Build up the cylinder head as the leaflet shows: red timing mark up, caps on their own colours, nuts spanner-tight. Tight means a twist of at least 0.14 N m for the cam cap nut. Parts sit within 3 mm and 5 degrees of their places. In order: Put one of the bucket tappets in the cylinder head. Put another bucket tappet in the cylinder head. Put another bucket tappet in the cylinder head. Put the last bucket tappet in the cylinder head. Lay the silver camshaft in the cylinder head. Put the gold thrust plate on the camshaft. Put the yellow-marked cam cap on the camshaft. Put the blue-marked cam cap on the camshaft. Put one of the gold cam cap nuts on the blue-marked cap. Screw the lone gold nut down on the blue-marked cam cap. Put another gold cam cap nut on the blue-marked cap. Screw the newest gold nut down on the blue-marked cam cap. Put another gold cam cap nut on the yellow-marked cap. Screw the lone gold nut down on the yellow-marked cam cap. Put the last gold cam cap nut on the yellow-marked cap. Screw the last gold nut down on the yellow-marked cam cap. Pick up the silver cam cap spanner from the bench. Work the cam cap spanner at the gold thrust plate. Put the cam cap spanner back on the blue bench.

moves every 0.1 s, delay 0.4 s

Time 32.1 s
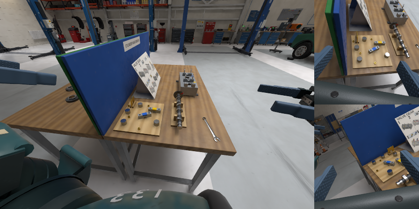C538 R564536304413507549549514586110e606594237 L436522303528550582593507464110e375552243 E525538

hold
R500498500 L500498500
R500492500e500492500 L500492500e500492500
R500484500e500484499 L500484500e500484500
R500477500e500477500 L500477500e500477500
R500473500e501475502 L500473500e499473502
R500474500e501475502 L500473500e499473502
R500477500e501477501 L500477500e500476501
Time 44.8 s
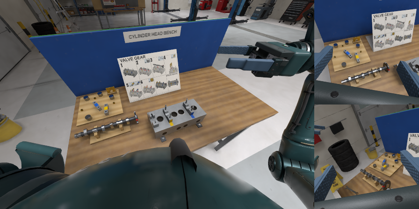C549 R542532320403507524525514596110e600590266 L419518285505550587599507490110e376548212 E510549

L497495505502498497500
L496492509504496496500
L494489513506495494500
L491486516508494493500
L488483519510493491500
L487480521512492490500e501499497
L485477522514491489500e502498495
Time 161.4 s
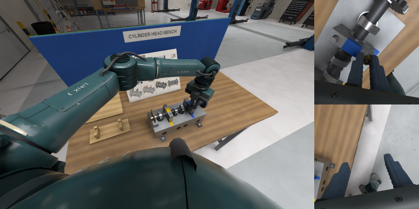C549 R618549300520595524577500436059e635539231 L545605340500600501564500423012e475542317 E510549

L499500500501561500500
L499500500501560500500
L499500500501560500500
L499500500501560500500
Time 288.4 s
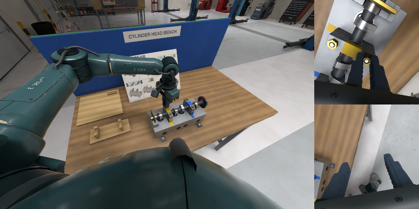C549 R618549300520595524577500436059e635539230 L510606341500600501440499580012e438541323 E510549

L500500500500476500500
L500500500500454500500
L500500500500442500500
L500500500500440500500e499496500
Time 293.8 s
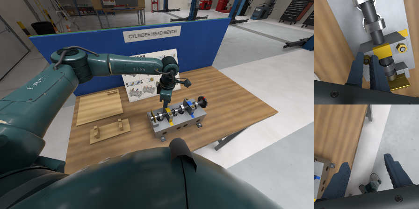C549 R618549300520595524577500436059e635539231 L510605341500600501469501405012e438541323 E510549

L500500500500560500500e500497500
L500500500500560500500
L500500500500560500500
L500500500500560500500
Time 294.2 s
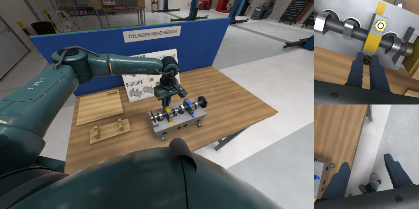C549 R618549300520595524577500436059e635539231 L510605341499600501407500463012e438541323 E510549

L500500500500557500500
L500500500500537500500
hold
L500500500501502500500
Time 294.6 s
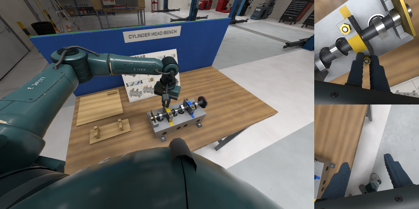C549 R618549300520595524577500436059e635539230 L510606341500600500412499547012e438541323 E510549

hold
hold
L500500500500500500510
L500500500500500500509
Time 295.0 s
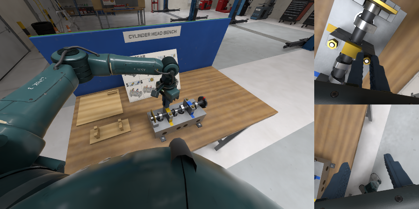C549 R618549300520595524577500436059e635539230 L510606341499600500440499580012e439541323 E510549

hold
hold
L500500500500496500500
L500500500500476500500
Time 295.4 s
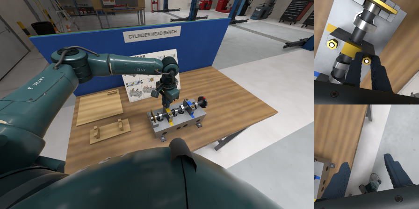C549 R618549300520595524577500436059e635539230 L510606341500600501440499580020e438541323 E510549

L500500500500454500500
L500500500500442500500
L500500500500440500500e499496500
L500500500500439500500
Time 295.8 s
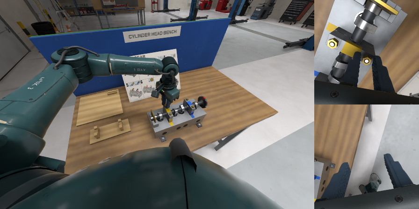C549 R618549300520595524577500436059e635539230 L510606341500600501435499576021e438541323 E510549

L500500500500439500500
L501499500500439499500
L500500500500439499500
L500500500500440500500
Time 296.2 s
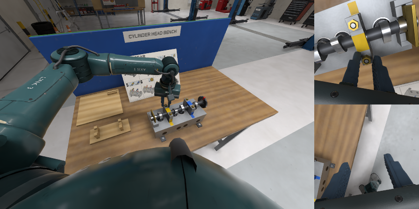C549 R618549300520595524577500436059e635539231 L510605341499600501400499494021e439540323 E510549

L500500500500440500500
L500500500500440500500
L500500500500439500500
L500500500500439500500
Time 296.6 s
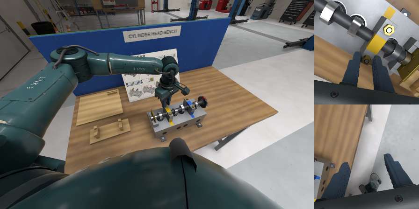C549 R618549300520595524577500436059e635539231 L510605341500600501441500419021e438540323 E510549

L500500500500440500500
L500500500500440500500
L500500500500440500500
L500500500500440500500
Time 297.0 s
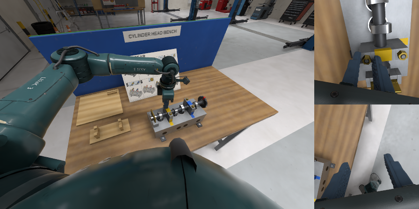C549 R618549300520595524577500436059e635539231 L510605341500600501513501401021e438541323 E510549

L500500500501439500500e500497500
L500500500501439500500
L500500499500440500500
L500501499500440500500
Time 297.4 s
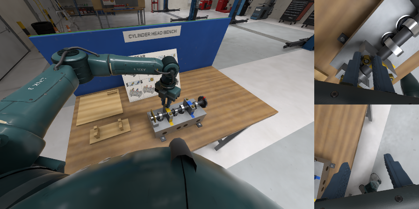C549 R618549300520595524577500436059e635539231 L510605341499600501584501446021e438541323 E510549

L500500500500439500500
L500499500500440499500
L500500500500444499500
L500500500500463500500
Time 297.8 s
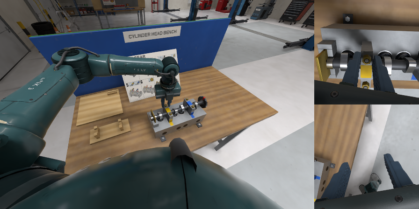C549 R618549300520595524577500436059e635539231 L510606341499600501596501530021e439541323 E510549

hold
hold
hold
L500500500500500500479
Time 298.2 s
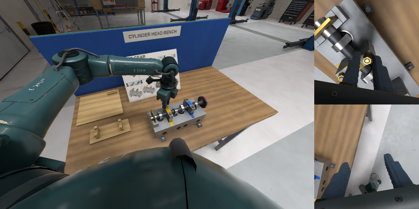C549 R618549300520595524577500436059e636539231 L510606341499600501544499590021e438542323 E510549

hold
hold
hold
L500500500500504500500
L500500500500524500500
